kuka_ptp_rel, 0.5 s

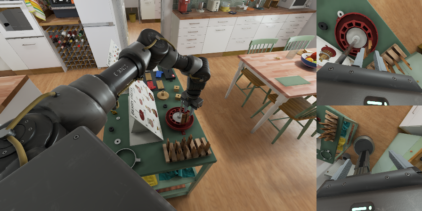R joints 136 38 -84 139 -81 49 -162, 322 -216 494, 0 0 -100, 0 -100 0, 110. L joints 94 17 -125 68 -59 16 -47, 624 233 144, 0 0 -100, -20 -98 0, 28. Torso joints 918. Base. Head 38 46. Camera 114 50 735, 54 43 -72, 62 -78 0

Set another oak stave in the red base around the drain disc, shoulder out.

R: PTP_REL {A1 -0.07, A2 -0.01, A3 -0.11, A4 -0.16, A5 -0.11, A6 -0.09, A7 -0.24}
L: PTP_REL {A1 0.89, A2 7.99, A3 10.11, A4 24.28, A5 -7.76, A6 -12.11, A7 38.55}
